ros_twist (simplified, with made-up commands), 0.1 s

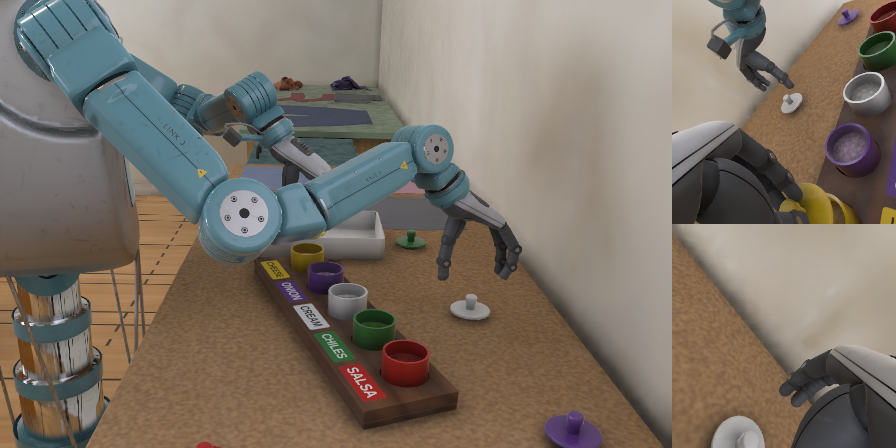R 585 -393 77, 0 0 -100, 97 -23 0, 80, tips 15 -1 124, 22 94 125, 4 94 126. L 406 -169 114, 0 0 -100, -77 64 0, 9, tips 15 -34 124, 21 -56 125, 4 -59 125. Base. Camera -26 -1120 458, 43 84 -32, 89 -45 3

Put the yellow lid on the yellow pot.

right_twist: {linear: {x: 0.000, y: 0.000, z: 0.000}, angular: {x: 0.00, y: 0.00, z: 0.00}}
right_gripper: {position: 0.080}
right_thumb: {thumb_x: 0.000, thumb_y: 0.000, thumb_z: 0.000}
right_index: {index_x: 0.000, index_y: 0.000, index_z: 0.000}
right_middle: {middle_x: 0.000, middle_y: 0.000, middle_z: 0.000}
left_twist: {linear: {x: 0.000, y: -0.005, z: -0.026}, angular: {x: 0.00, y: 0.00, z: 0.00}}
left_gripper: {position: 0.000}
left_thumb: {thumb_x: 0.000, thumb_y: 0.000, thumb_z: 0.000}
left_index: {index_x: 0.000, index_y: 0.000, index_z: 0.000}
left_middle: {middle_x: 0.000, middle_y: 0.000, middle_z: 0.000}
cmd_vel: {linear: {x: 0.000, y: 0.000}, angular: {z: 0.00}}
